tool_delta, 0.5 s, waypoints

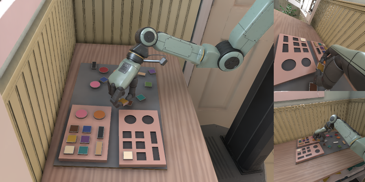R 5 649 669, -1 99 -14, -65 -11 -75, 13, tips 23 33 129, 24 78 131, 8 53 78, -14 50 69. Camera 706, 6 65 75, 100 -9 0

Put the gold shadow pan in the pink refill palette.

R589580513486503563487t500502499i501495498m500500501r500500501
